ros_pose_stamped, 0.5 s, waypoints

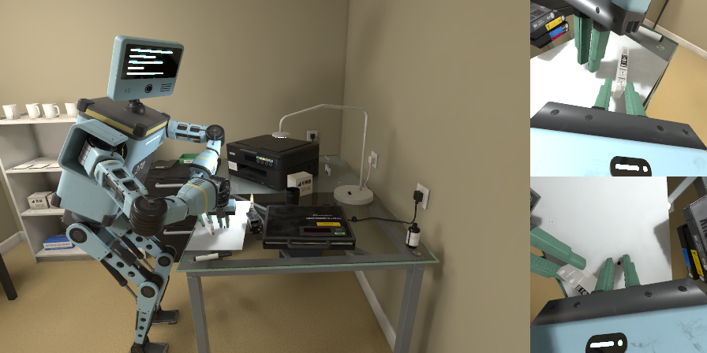R 464 -147 21, 1 26 -97, 100 -4 0, 17. L 389 -133 26, 40 -77 -50, -89 -46 -1, 24. Base. Camera 630 -1229 621, 1 94 -34, 100 -2 -3
right_pose: {position: {x: 0.4644, y: -0.1474, z: 0.0210}, orientation: {x: -0.717, y: -0.685, z: -0.094, w: 0.092}}
right_gripper: {position: 0.0170}
left_pose: {position: {x: 0.3888, y: -0.1331, z: 0.0258}, orientation: {x: 0.737, y: -0.454, z: 0.430, w: 0.255}}
left_gripper: {position: 0.0238}
base: {forward: 0.0000, left: 0.0000, turn_left: 0.000}

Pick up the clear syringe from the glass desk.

right_pose: {position: {x: 0.4401, y: -0.1868, z: 0.1035}, orientation: {x: -0.717, y: -0.685, z: -0.094, w: 0.091}}
right_gripper: {position: 0.0309}
left_pose: {position: {x: 0.3838, y: -0.0924, z: 0.0862}, orientation: {x: 0.734, y: -0.446, z: 0.431, w: 0.276}}
base: {forward: -0.0002, left: -0.0001, turn_left: 0.000}
